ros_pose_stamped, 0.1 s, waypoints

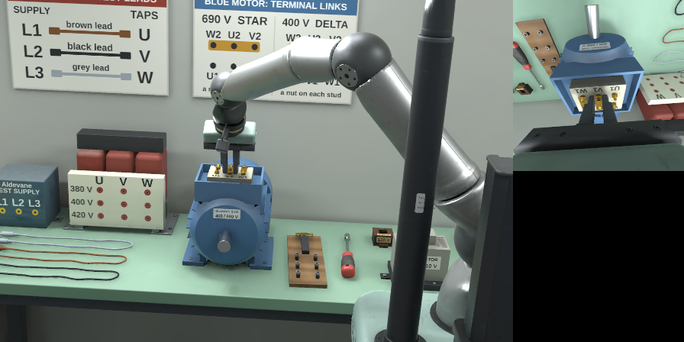R 410 488 238, 43 1 -90, -1 100 0, 13. Camera -1182 352 800, 94 5 -34, 6 -100 4
pose: {position: {x: 0.4103, y: 0.4880, z: 0.2380}, orientation: {x: -0.007, y: 0.976, z: 0.001, w: 0.219}}
gripper: {position: 0.0128}

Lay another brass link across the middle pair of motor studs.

pose: {position: {x: 0.4103, y: 0.4879, z: 0.2374}, orientation: {x: -0.012, y: 0.976, z: 0.003, w: 0.217}}
gripper: {position: 0.0188}
